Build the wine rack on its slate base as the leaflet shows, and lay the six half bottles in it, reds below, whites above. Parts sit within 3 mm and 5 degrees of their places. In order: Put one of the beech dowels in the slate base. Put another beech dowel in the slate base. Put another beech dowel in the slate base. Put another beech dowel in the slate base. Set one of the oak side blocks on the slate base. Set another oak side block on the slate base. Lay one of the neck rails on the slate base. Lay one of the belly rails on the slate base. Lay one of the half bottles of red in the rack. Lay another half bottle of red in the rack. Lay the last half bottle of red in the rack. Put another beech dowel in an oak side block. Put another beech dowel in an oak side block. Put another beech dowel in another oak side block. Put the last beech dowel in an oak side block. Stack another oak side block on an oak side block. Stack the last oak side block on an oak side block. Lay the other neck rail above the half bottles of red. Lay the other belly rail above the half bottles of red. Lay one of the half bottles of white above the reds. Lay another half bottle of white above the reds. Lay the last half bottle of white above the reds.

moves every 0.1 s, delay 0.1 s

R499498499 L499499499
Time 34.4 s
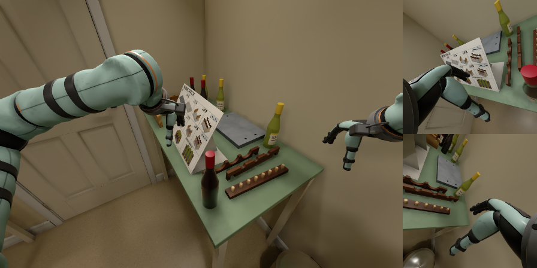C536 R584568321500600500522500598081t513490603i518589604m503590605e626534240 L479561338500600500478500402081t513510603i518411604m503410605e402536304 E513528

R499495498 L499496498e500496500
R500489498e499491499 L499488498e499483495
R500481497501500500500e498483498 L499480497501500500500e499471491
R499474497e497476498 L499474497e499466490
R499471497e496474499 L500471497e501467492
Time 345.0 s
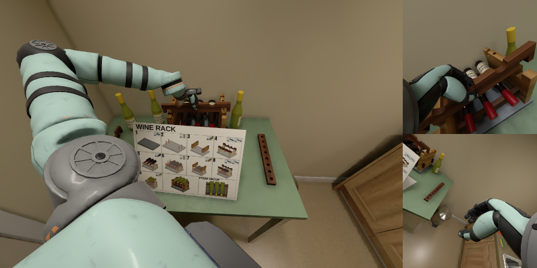C547 R604545251500600500533500594026t512520605i520559605m506559605e611527161 L491602387530595499496500400009t513470604i519448605m506448605e415532333 E542546

hold
L501505497500499503500
L502513496499499505500
L501514497
L500511498500500501500
L499505498
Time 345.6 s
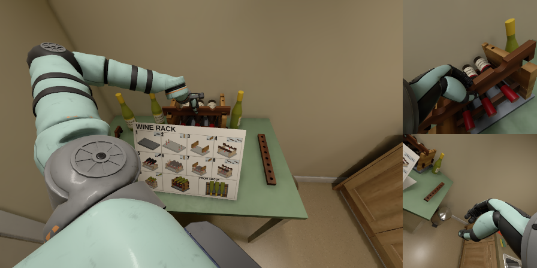C547 R604545251500600500533500594026t512520605i520559605m506559605e611527161 L492607386526597498497499400009t513470604i519448605m506448605e417534335 E542546

hold
L500498498
hold
hold
Li499509497m499509496
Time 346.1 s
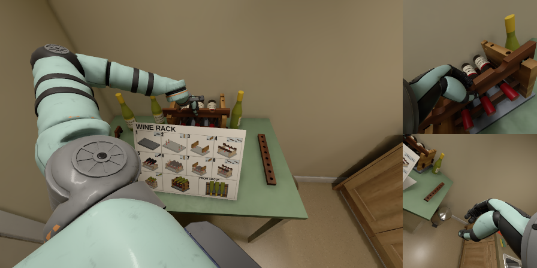C547 R604545251500600500533500594026t512520605i520559605m506559605e611527161 L492609386526597498497499400009t513470604i519448605m506448605e417535336 E542546

hold
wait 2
L500499499499500500500
L500501500
L500502499
L500501499
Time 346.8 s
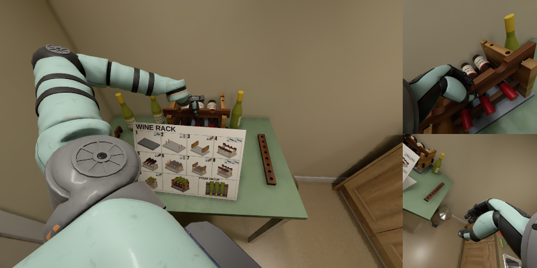C547 R604545251500600500533500594026t512520605i520559605m506559605e611527161 L492609386526597497497498400009t513470604i519448605m505448605e418535336 E542546

L500499500
hold
L499498498
L499499497
L499500498
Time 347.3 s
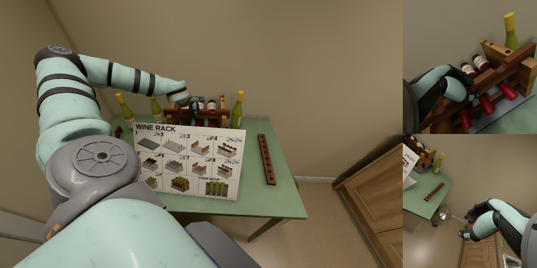C547 R604545251500600500533500594026t512520605i520559605m506559605e611527161 L492610386526597497497498400009t513470604i519448605m505448605e418536336 E542546

L500501499
L500503500
L499503499
L499503499
L499503499
